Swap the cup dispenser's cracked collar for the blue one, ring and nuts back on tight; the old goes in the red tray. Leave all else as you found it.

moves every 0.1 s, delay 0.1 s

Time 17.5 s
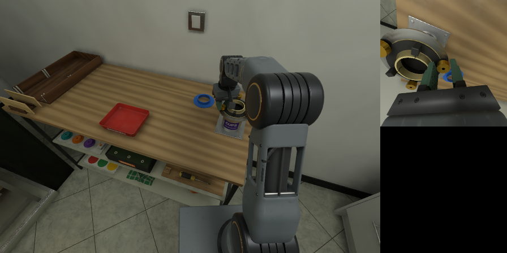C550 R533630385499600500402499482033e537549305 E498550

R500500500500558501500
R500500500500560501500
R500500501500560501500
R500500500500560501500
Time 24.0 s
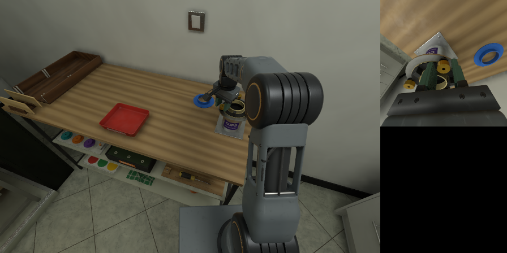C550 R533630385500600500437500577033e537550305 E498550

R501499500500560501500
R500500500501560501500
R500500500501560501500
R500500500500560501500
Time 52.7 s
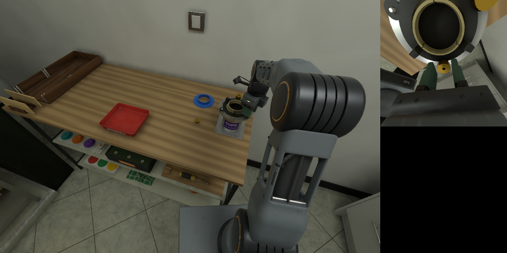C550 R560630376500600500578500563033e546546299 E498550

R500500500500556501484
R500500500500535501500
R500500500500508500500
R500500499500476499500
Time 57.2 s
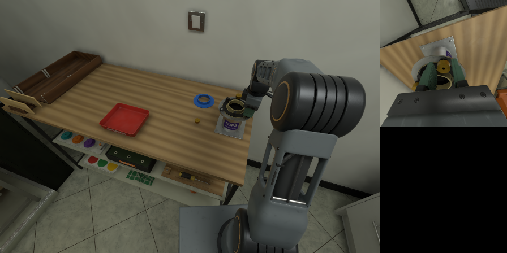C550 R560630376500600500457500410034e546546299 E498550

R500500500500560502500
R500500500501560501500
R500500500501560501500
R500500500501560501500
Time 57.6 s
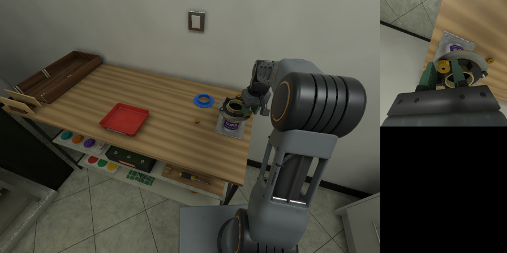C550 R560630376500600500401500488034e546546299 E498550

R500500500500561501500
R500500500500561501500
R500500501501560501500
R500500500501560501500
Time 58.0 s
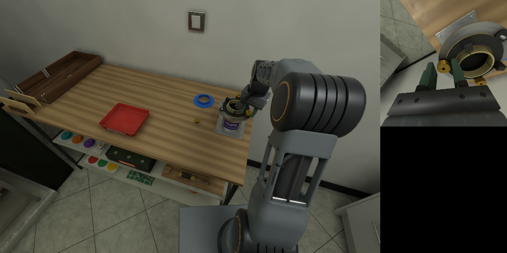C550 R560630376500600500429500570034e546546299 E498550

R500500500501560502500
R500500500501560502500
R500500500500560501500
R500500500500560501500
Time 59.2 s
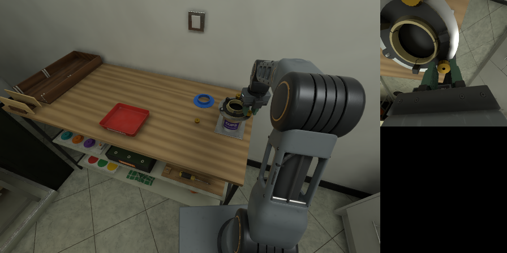C550 R560630376500600500600500507027e546546299 E498550

R500500500500441499500
R500500500500440498500
R500500500500440498500
R500500500500439498500
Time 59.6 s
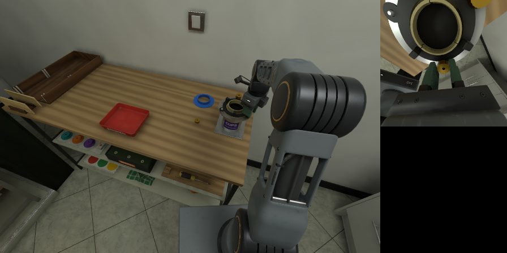C550 R560630376500600500566500575026e546546299 E498550

R500500500500439498500
R500500500500440499500
R500500500500440499500
R500500500500439499500
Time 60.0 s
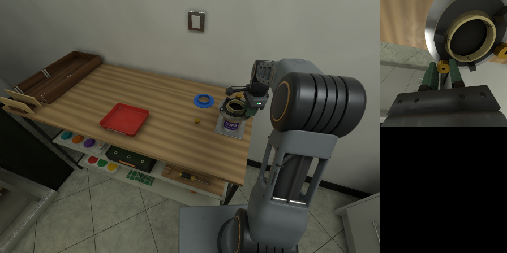C550 R560630376500600500482500598026e546546299 E498550

R500500501500439499500
R500500501499440498500
R500500501499440498500
R500500501499439498500
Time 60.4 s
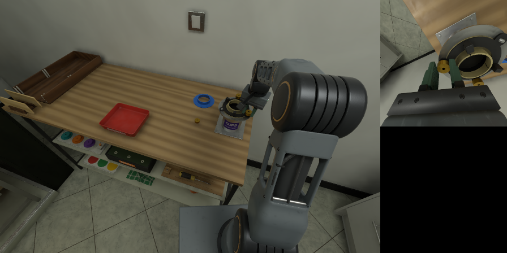C550 R560630376499600501418499557026e546546299 E498550

R500500501500439499500
R500500501500440499500
R500500501500440498500
R500500501500440498500
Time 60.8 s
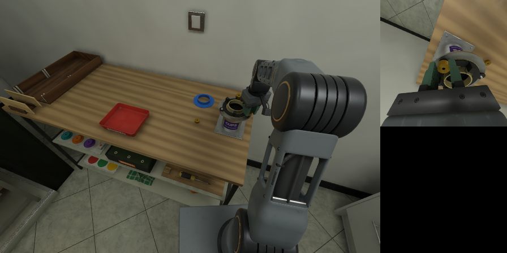C550 R560630376499600500408499461026e546546299 E498550

R500500500500439498500
R500500500500439498500
R499500500501440498500
R499500500501440499500
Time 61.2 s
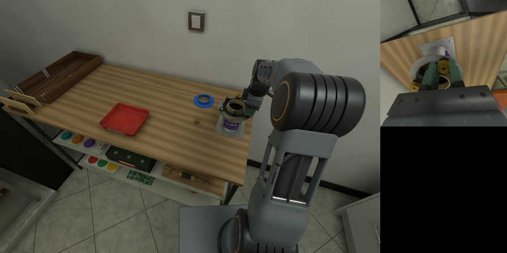C550 R561630376499600499473499404026e546546299 E498550

R499500500500439499500
R500500500500439499500
R500500500500440499500
R500500500499444499500
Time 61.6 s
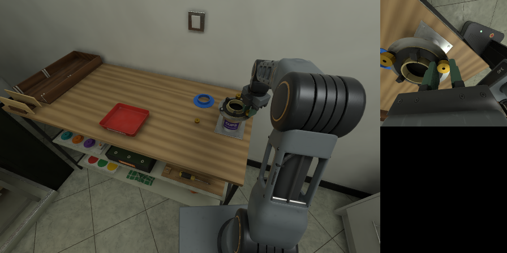C550 R560630376500600500559500419026e546546299 E498550

R500500500499464499500
hold
hold
hold
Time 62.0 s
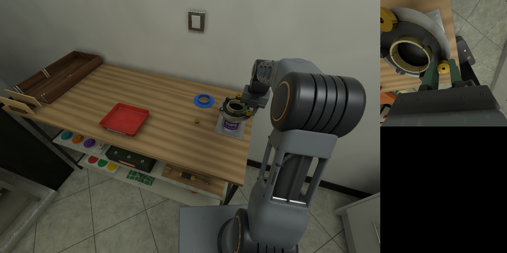C550 R560630376500600500592500461026e546546299 E498550

R500501500500501500510
R500501500500506500508
R500501500500526500500
R500501500500548500500
R500501500500558501500
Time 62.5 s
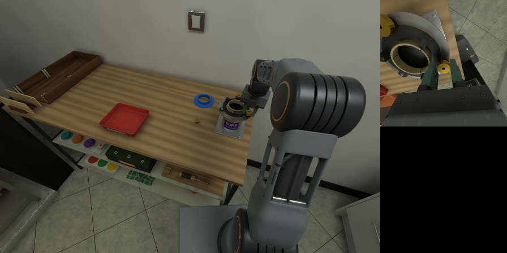C550 R561630376500600500584500446033e546546299 E498550

R500500500501560501500
R500500500501561501500
R500499500501561501500
R500500500500560501500
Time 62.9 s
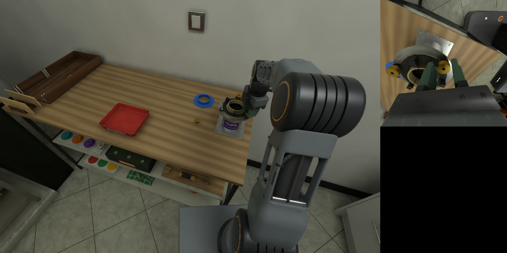C550 R560630376500600500512500401034e546546299 E498550

R500500500500560501500
R500500500500560501500
R500500500501560501500
R500500500501560501500
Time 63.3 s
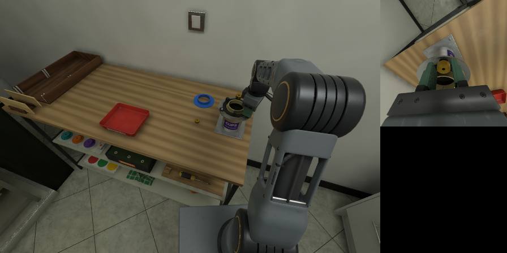C550 R560630376500600500430500428034e546546299 E498550

R500500500501561501500
R500500501501561502500
R500500500501560502500
R500500500500560501500
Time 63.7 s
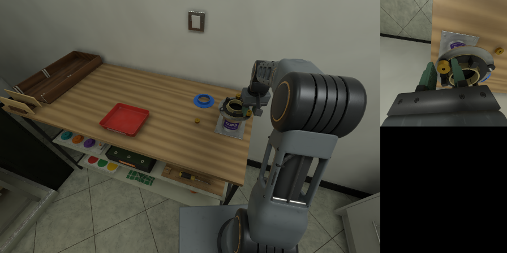C550 R560630376500600501401500510034e546546299 E498550

R500499500500560501500
R500500500500560501500
R500500500501560501500
R500500500501561501500
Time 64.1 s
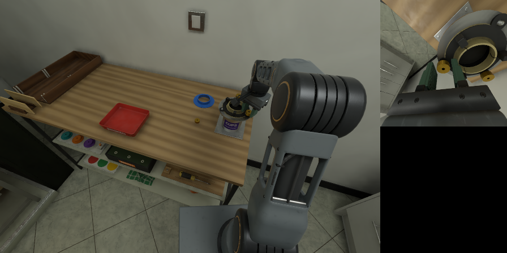C550 R560630376500600500446500584034e546546299 E498550

R500500500501561501500
R500500500501560501500
R500500500501560502500
R500500500501560502500
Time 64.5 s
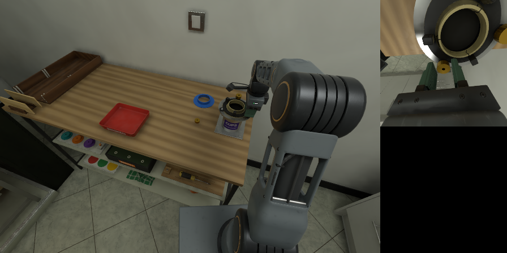C550 R560630376501600500532499595034e546546299 E498550

R500500500500560501500
R500500500500560501500
R500500500500556501483
R500500500500535501500
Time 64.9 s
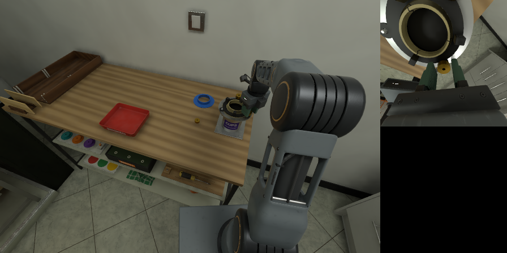C550 R560630376500600500594500535034e546546299 E498550

R500500500500508500500
R500500500500476499500
R500500500500452499500
R500499500500441499500
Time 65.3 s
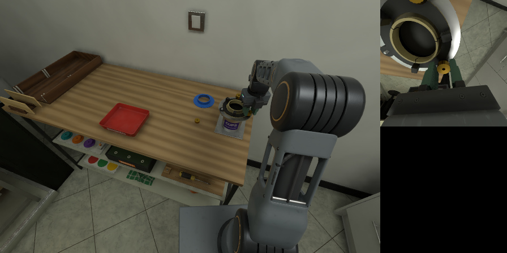C550 R560630376501600500598500520026e546546299 E498550

R500499500500439499500
R500499500500439498500
R500499500500440498500
R500499500500440498500
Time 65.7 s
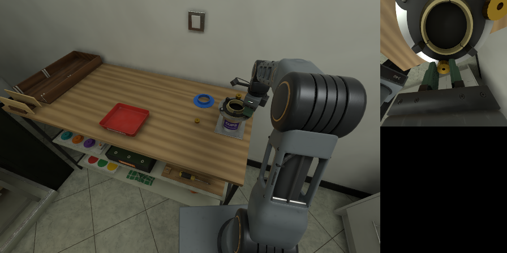C550 R560630376500600500547500588026e546546299 E498550

R500499500500440499500
R500499500500439499500
R500499500500439499500
R500499500499440498500
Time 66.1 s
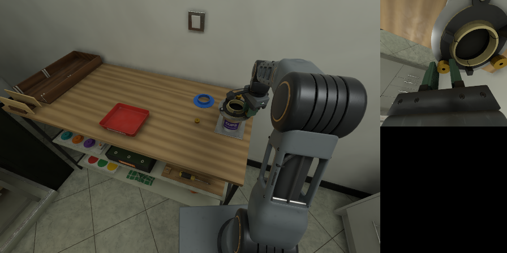C550 R560630376500600501460499592026e546546299 E498550

R500499500499440498500
R500499500499440499500
R500500500500439499500
R500500500500439499500
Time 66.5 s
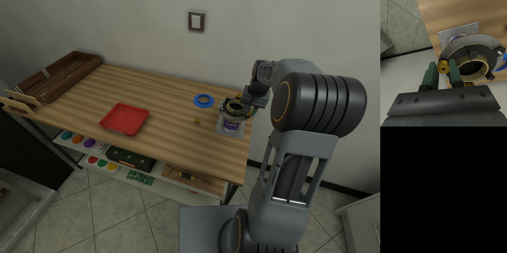C550 R560630376500600500407500537025e546546299 E498550

R500500500499440498500
R500500500499440498500
R500500500500439498500
R500500500500439498500
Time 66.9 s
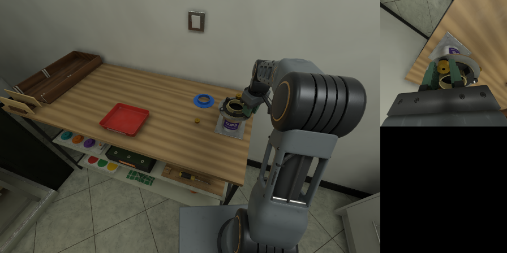C550 R560630376499600500413499451025e546546299 E498550

R500500500500440498500
R500499500500440499500
R500499500500440499500
R500499500500439499500
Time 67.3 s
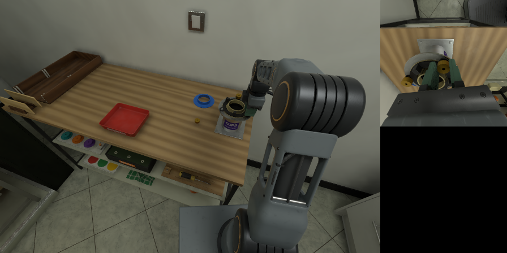C550 R560630376500600499484499401025e546546299 E498550

R500499500500439498500
R500499500500440499500
R500499500500444499500
R500499500500464499500
